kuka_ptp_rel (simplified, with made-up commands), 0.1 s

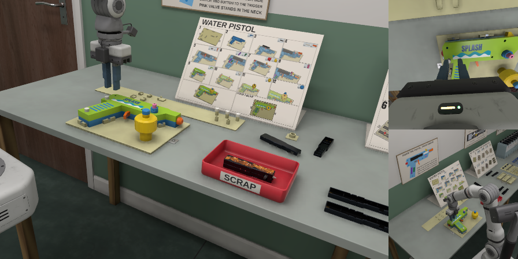R joints -1 13 120 0 47 -7, 482 6 82, 1 0 -100, 13 -99 0, 22. Torso joints 384. Base. Camera -129 -692 397, 75 49 -44, 57 -82 8

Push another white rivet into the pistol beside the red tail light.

PTP_REL {A1 2.11, A2 1.65, A3 -2.64, A4 0.00, A5 0.96, A6 -2.10}
